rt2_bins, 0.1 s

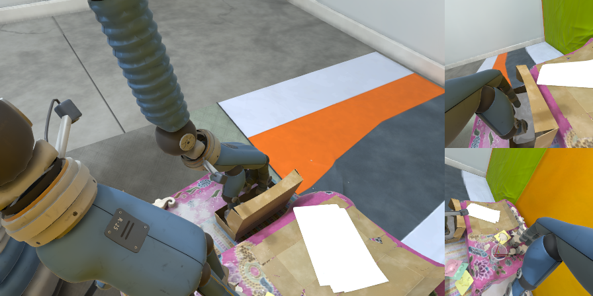R 687 -81 251, 0 0 -100, 100 0 0, 154, tips 26 -17 196, 37 167 198, 7 168 200, -22 168 194. L 770 277 33, 23 -12 -97, -54 -84 -3, 24, tips 26 -40 198, 27 -110 200, 11 -70 120, -18 -65 106. Camera 788 -278 741, -13 72 -69, 97 23 5

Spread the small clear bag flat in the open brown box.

0 128 128 128 128 128 128 0 128 128 128 128 128 128 128 128 128 128 128 128 128 128 128 128 128 128 212 128 128 128 128 128 128 128 128 128 128 128 128
